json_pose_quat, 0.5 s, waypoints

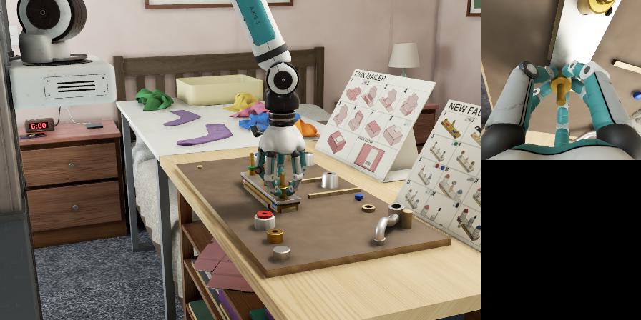R 512 -170 67, 0 0 -100, 76 -64 0, 26, tips 0 -21 146, 19 -9 147, 15 15 146, -9 19 146, -20 -4 145. Base. Camera 5 -1262 457, 34 90 -26, 93 -36 -2
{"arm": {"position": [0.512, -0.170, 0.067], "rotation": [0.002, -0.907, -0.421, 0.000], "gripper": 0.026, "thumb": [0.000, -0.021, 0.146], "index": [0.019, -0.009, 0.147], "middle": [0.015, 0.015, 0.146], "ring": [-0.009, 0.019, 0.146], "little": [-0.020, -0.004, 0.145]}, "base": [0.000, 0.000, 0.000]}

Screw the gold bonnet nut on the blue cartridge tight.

{"arm": {"position": [0.512, -0.171, 0.067], "rotation": [-0.001, -0.960, -0.280, 0.001], "gripper": 0.011, "thumb": [0.000, -0.004, 0.137], "index": [-0.003, 0.006, 0.131], "middle": [-0.005, 0.000, 0.132], "ring": [-0.003, -0.005, 0.133], "little": [0.002, -0.007, 0.133]}}
